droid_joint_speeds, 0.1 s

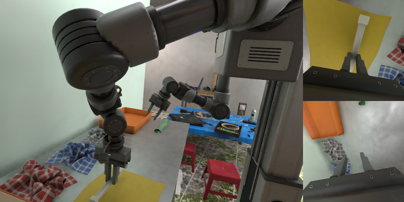R joints -5 5 -12 125 -21 -94 -59, 422 -193 170, 42 0 -91, -91 -4 -42, 40. L joints 64 31 -109 93 -57 -24 56, 437 230 61, 2 0 -100, 100 -4 2, 16. Torso joints 916. Base. Camera 201 670 452, 25 -94 -21, -96 -27 8

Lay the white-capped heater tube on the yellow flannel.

[0.01, 0.00, -0.01, -0.01, 0.00, 0.00, 0.01, 0.63, -0.10, -0.05, -0.01, -0.23, 0.13, 0.04, -0.18, 0.88, 0.000, 0.000, 0.000, 0.00]
